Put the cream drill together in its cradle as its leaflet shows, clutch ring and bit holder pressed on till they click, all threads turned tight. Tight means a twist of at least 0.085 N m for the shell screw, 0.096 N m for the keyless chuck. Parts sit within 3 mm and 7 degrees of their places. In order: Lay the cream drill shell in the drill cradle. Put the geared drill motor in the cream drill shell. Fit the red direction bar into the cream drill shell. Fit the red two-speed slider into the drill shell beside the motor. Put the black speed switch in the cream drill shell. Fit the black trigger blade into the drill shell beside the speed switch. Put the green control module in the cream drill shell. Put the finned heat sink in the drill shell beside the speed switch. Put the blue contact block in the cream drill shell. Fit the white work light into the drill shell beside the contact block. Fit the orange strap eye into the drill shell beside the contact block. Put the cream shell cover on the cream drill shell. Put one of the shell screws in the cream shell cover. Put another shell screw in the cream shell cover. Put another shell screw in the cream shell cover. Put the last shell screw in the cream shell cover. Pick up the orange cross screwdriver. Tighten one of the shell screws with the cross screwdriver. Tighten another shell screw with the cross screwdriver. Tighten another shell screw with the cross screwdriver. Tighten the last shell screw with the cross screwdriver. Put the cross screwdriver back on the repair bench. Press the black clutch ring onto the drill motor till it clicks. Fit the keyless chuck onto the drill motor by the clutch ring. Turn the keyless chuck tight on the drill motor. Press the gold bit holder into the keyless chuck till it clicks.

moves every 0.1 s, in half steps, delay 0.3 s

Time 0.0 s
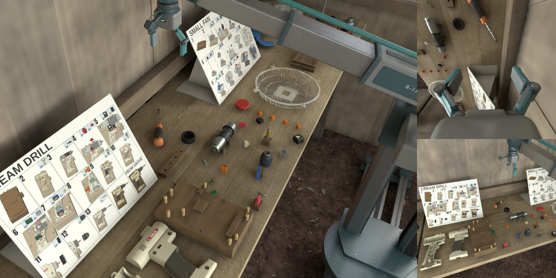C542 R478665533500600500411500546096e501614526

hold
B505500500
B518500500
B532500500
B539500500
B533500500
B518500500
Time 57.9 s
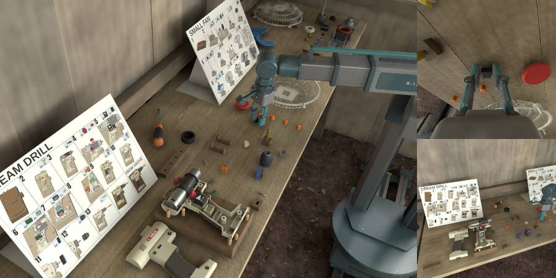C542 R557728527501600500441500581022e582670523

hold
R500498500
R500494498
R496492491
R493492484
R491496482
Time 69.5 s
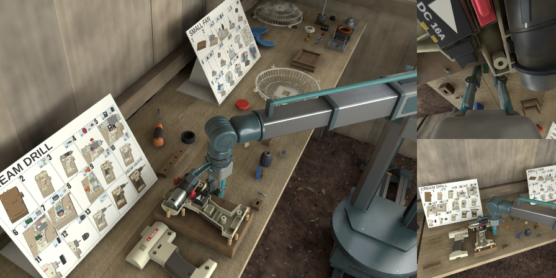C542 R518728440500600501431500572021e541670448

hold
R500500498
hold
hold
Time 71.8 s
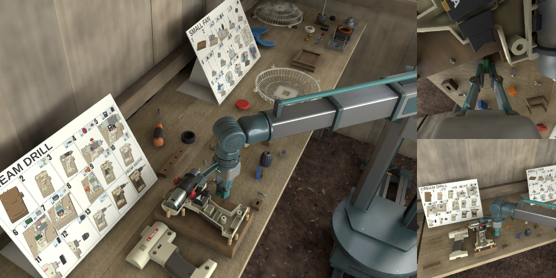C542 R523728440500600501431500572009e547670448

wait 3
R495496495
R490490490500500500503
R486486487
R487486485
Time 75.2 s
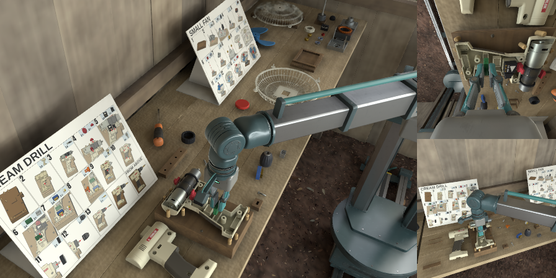C542 R518705411500600500411500546009e540650422

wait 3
R500502500
R500504500
R500510500
R500514500
R500518500
R500520500
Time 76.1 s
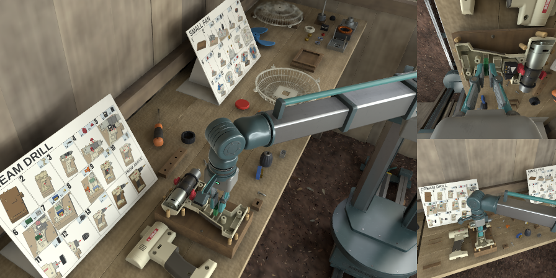C542 R518706411500600500411500546009e540650422

R502520500
R502520500
R500516500
R500512500
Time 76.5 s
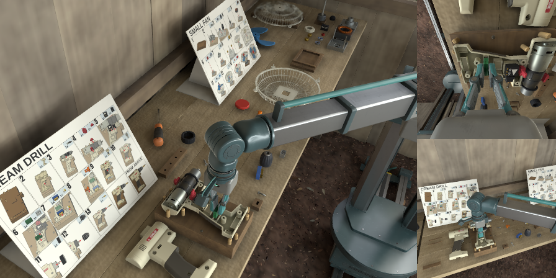C542 R518708411500600500411500546009e540652422

hold
hold
R500502500500500500510
R500502500500500500506
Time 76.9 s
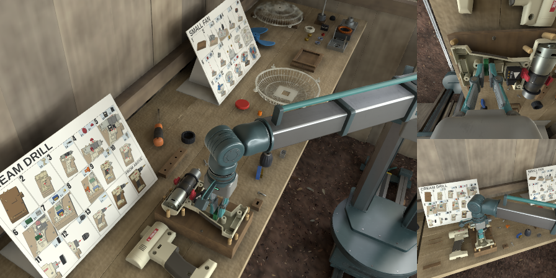C542 R518711411500600500411500546009e540655422

hold
hold
hold
hold
R500490500
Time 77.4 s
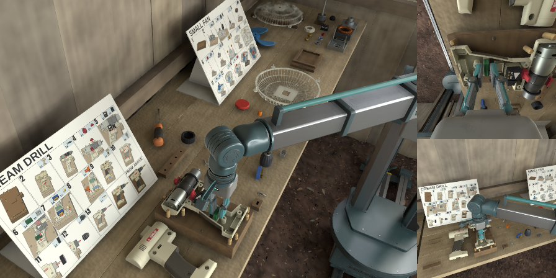C542 R518711411500600500411500546015e540655422

R500482500
R502470502500502500500
R506464509500506500521
R526472533500520500500
R547486562500536500500
R572498593500554500500
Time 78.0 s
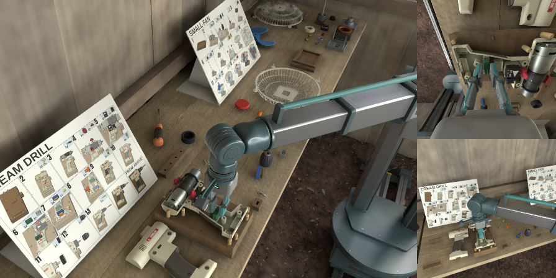C542 R518709411500600500411500546015e540653422

R588502616500566500500
R600504629500574500500
R603506633502578500500
R605506636502578500500
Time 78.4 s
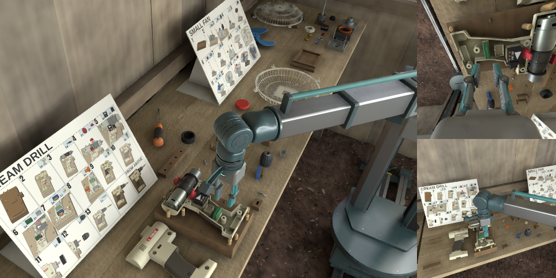C542 R524705419500600500420500560033e547650429

R603506635500578500500
R603506635500578500500
R603506635500578498500
R605508634500578498500
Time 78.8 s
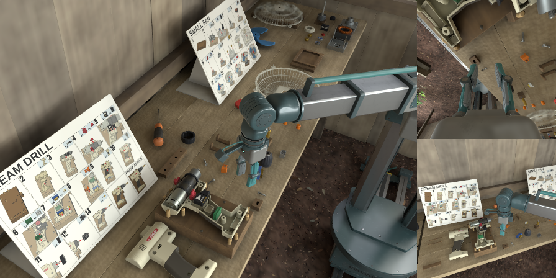C542 R540706440500600500451500587036e563651448

R603512633500578498500
R601526631500576500500
R595540622502572500500
R574544595502556500500
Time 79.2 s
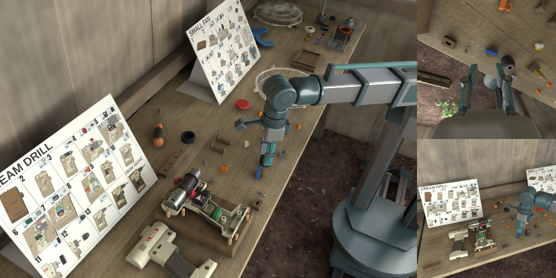C542 R557707461500600500493500600036e581652468

R549538564502538498500
R526524533
R512512514500508498500
hold
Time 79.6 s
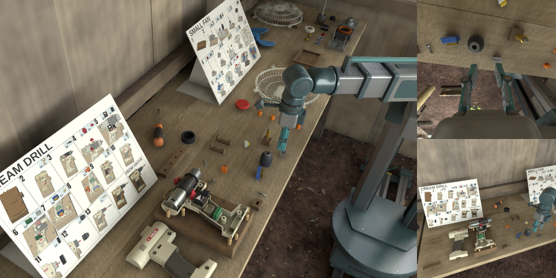C542 R570711479500600500529500596036e597657486

hold
hold
hold
hold
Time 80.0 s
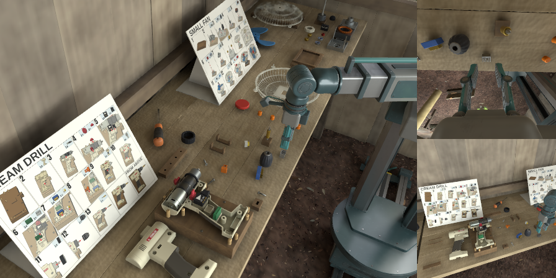C542 R575715486500600500541500591036e600659489

R500510500
R500520500
R500534500
R498544500500498502500
R500548500
R500546500
R500534500500500500500
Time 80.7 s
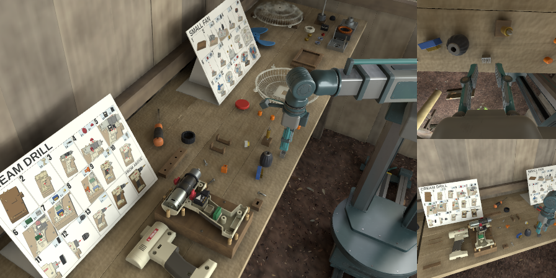C542 R575718486501600500541500591036e600662489

R500522500
hold
hold
hold
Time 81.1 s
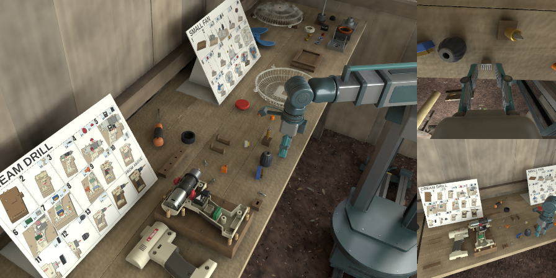C542 R575725486500600500540500592036e600668489

R500500500500500500464
hold
hold
hold
hold
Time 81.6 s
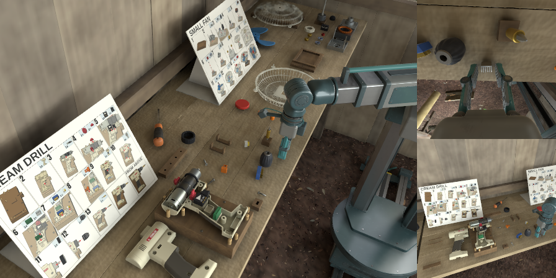C542 R575726486500600500540500592036e600669489

hold
hold
hold
R500492500
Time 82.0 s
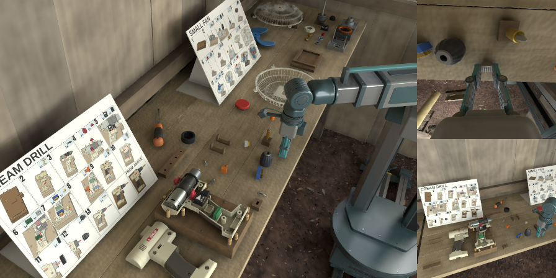C542 R575726486500600500540500592022e600669489

R500480500
R497454495500496500500
R490432490500488500500
R475426473500466500500
R460434456500442500500
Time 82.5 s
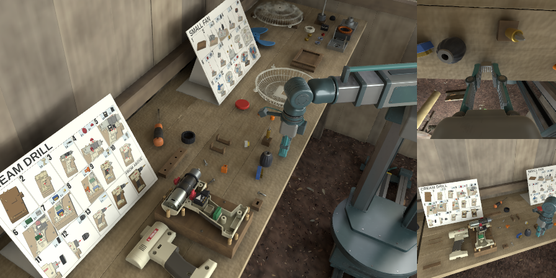C542 R575725486500600500540500592021e600668489

R444454439500422500500
R434470429500410500500
R431482422500404500500
R429486422500402500500
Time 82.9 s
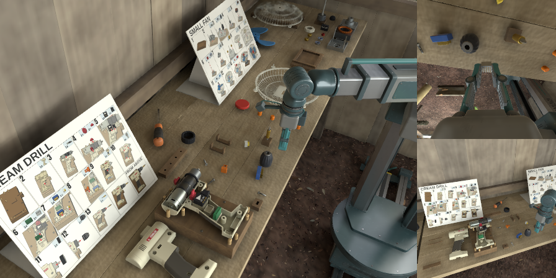C542 R571714481500600500521500598021e597659486

R430488420500400500500
R429488422500400500500
R429490422500400500500
R431490422500400500500
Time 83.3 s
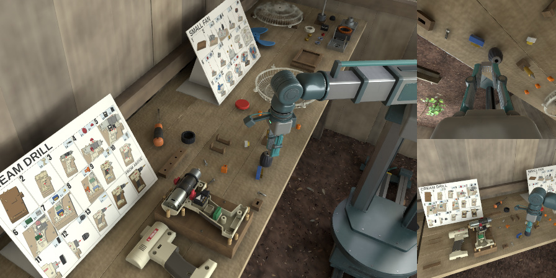C542 R560710469500600500469500595021e586655476

R431488422498400500500
R431488422498400502500
R429488422498402502500
R429488422500402502500
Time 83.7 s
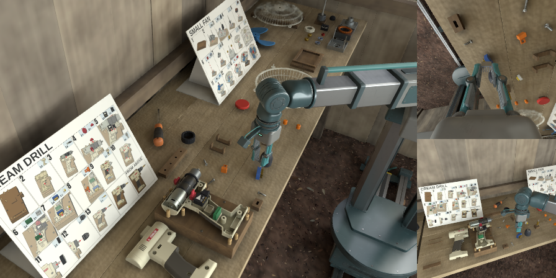C542 R549709456500600501423500564021e574654464

R429488422500402500500
R429488422500400500500
R431488422500400500500
R431488422500400500500
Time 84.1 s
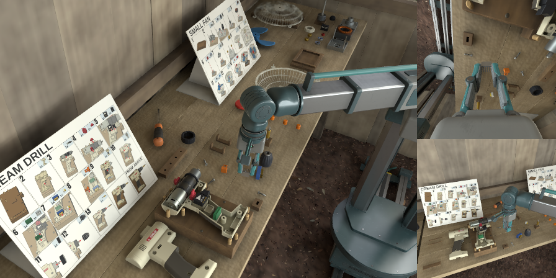C542 R538707444500600500401500515021e563652453

R431488422500400500500
R429490422500402500500
R431494424498404500500
R438500429498410500500
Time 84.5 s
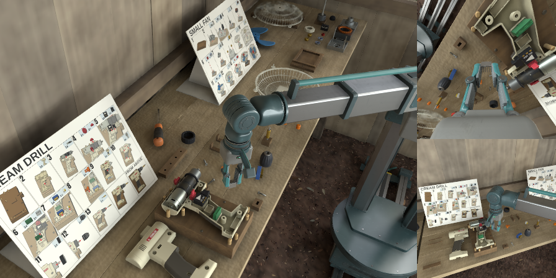C542 R526705431500600500408500460021e551650442

R451508446498430500500
R468512463500452502500
R483512481
hold
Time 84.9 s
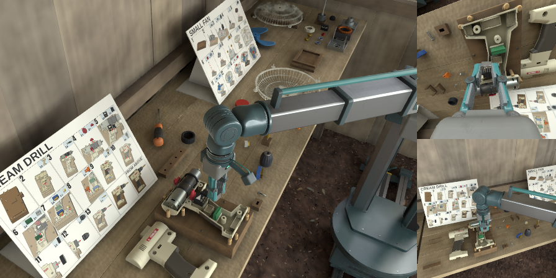C542 R516704419501600500441500420021e539649430

R498504498500496500500
hold
R500500500
hold
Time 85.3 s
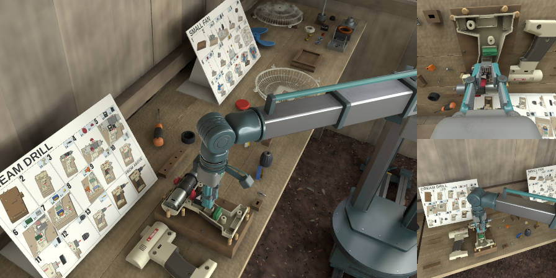C542 R513706416500600500454500411021e536650426

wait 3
R498502500
R498506500
R498512500500502500500
R498518500
R500522500
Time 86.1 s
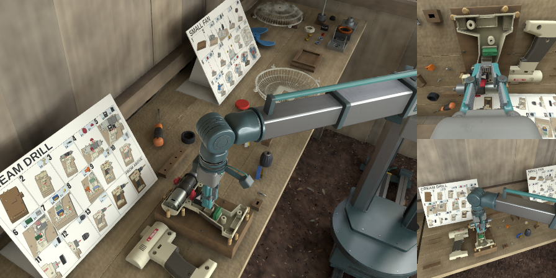C542 R513706416500600500454500411021e535651426

R500524502
R500520502
R500514500
R500508500
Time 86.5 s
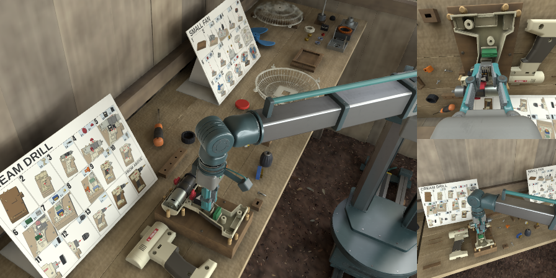C542 R512709415500600500453500412021e535653426

hold
hold
hold
R500502500500500500510
R500502500500500500506
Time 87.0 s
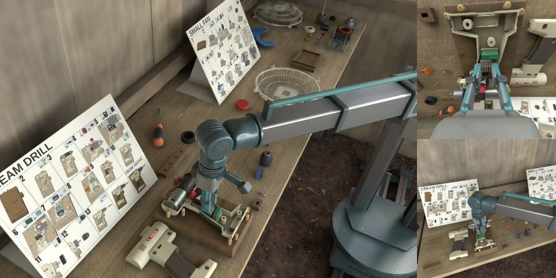C542 R512711416500600500453500412021e535655426

hold
hold
hold
hold
hold
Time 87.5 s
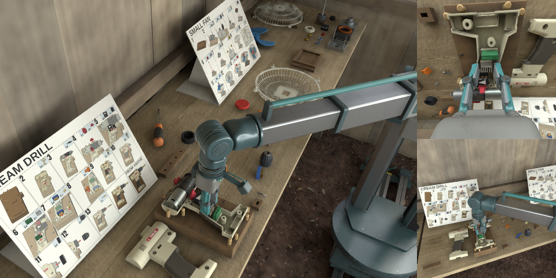C542 R512711416500600500453500412031e535655426

hold
R500492500
R500484500
R502470500
R505464505500500500523
R522472524500496500500
R541486551500492500500
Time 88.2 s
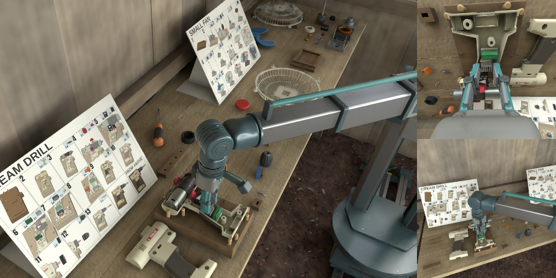C542 R512710416500600500453500412027e535654426

R568498582500486500500
R588502604500484500500
R600506617500482500500
R606506620500480500500
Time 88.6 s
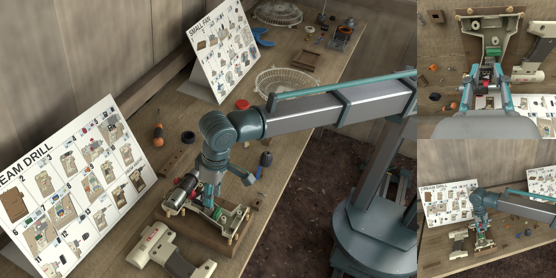C542 R515706419500600500455500411035e538650429

R605508622500480500500
R605512622500480500500
R602526619500480500500
R595538610500482500500
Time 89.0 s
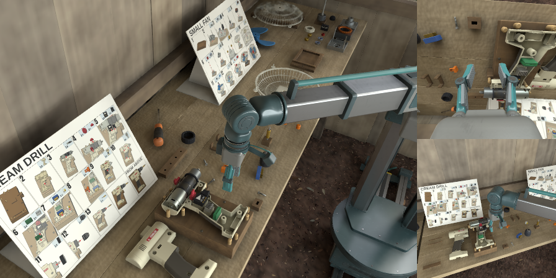C542 R530706436500600500464500407050e553651445

R573542585502486500500
R550536556502490498500
R525522529
R510512512
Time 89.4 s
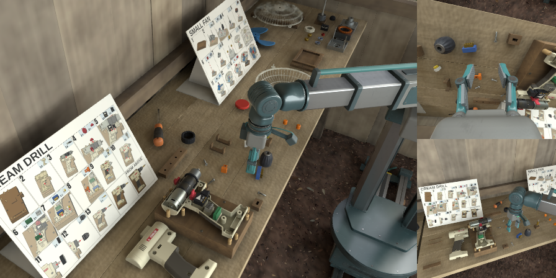C542 R546710455499600499474499403050e570654463

R501504504500500500500
hold
R500500500
hold
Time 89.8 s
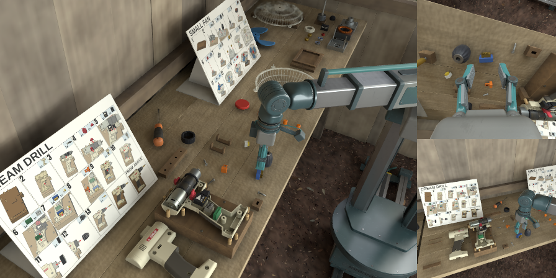C542 R552714462500600500478500402050e577658469

hold
R498510500
R498520500500502500500
R496534499
R498544500
R498548500
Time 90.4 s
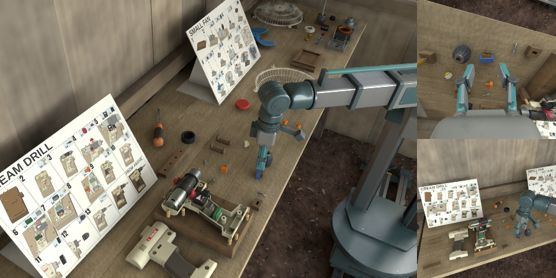C542 R552714462500600500478500402050e577659469

R500546500
R500534500
R500522500
R500510500
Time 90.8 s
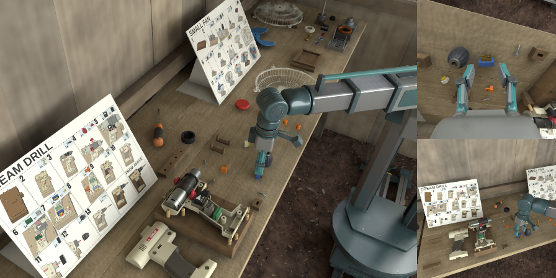C542 R552721462500600500477500403050e576664469

hold
hold
R500500500500500500460
R500500500500500500460
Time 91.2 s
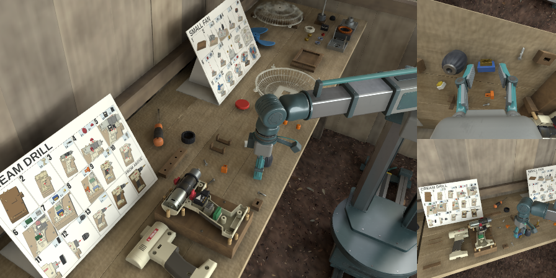C542 R552725462500600500477500403050e576668469

R500500500500500500460
R500500500500500500460
R500500500500500500460
hold
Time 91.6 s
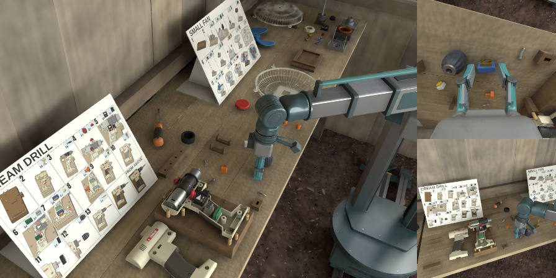C542 R552725462500600500477500403045e576668469

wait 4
R500494500
R500482500
R497452495500502500500
R495422485
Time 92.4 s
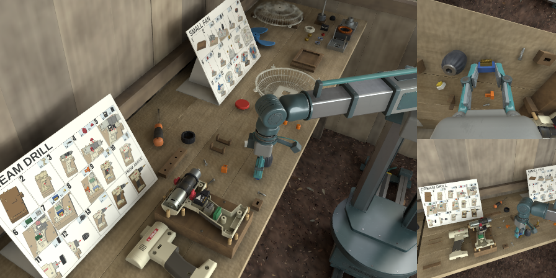C542 R552725462500600500477500403035e576668469

R484400456500506500500
R471394425500510500500
R459410393500514498500
R451432373500516498500
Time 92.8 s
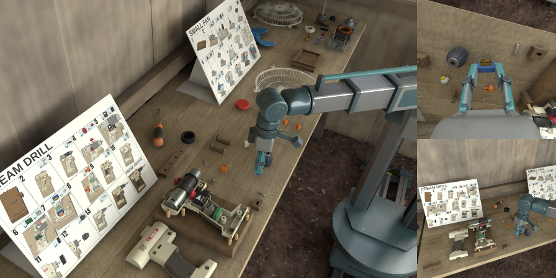C542 R551717461500600500476500403035e576663468

R447462360500516498500
R444482355500516500500
R444494355500518500500
R446500357498518502500
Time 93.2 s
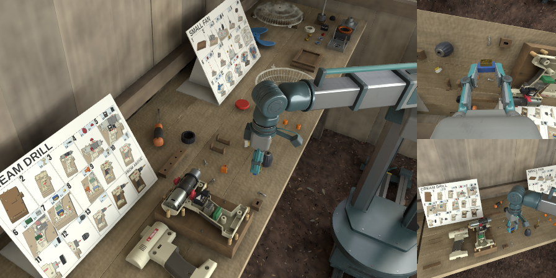C542 R546704448500600500470500404035e570650456

R449506362498518502500
R453510373498516500500
R463516404500512500500
R475518436500508500500
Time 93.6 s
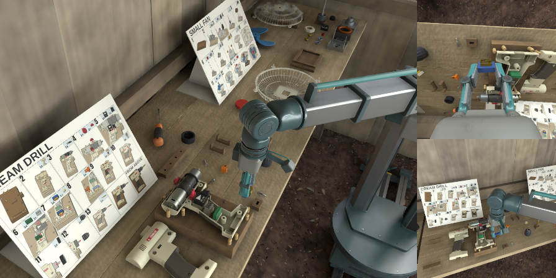C542 R537702425500600501461501408035e560648435

R488514467
hold
hold
hold
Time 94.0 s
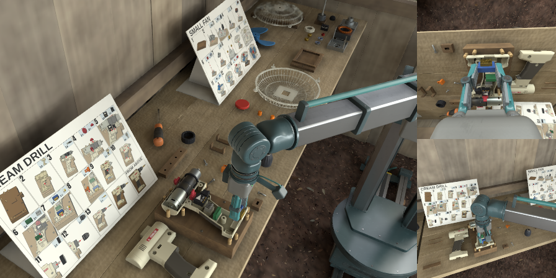C542 R530705406500600500454501411035e552649419

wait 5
R500502500
R500504500
R500510502
R500514502
R500518502500498502500
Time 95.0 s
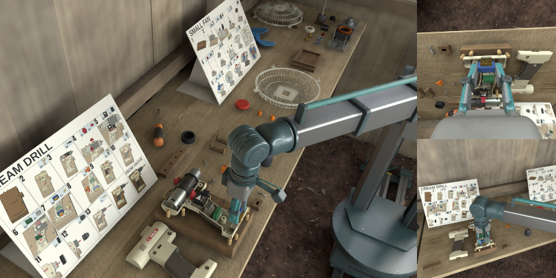C542 R530705405500600500454500411035e552650417

R498520500
R500520500
R500520500
R500516500
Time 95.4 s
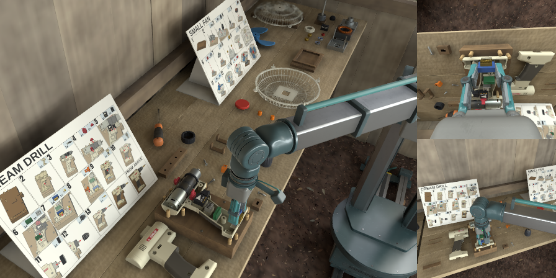C542 R530707406500600500454500411035e552652418

R500512500
hold
hold
R500502500500500500510
